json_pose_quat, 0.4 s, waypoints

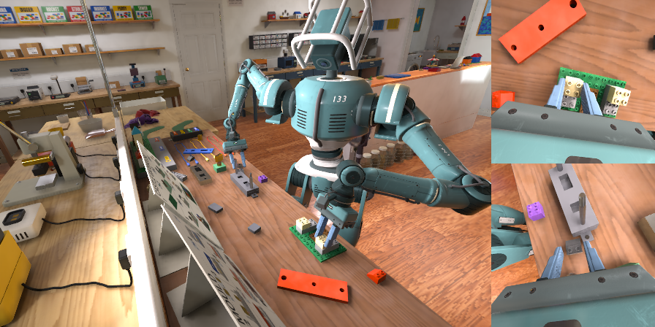R 140 -366 38, 38 48 -79, 79 -62 1, 39. L 419 138 51, 27 -16 -95, -50 -86 0, 30. Base. Camera 983 290 583, -72 -53 -45, -57 82 -6
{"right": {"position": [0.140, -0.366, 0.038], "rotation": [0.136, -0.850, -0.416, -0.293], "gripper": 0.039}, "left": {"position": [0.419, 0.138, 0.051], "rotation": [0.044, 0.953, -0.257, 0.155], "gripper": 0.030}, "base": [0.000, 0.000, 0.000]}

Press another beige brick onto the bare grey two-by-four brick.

{"right": {"position": [0.143, -0.363, 0.024], "rotation": [0.136, -0.850, -0.416, -0.292]}, "left": {"position": [0.420, 0.137, 0.030], "rotation": [0.045, 0.954, -0.257, 0.151], "gripper": 0.000}}
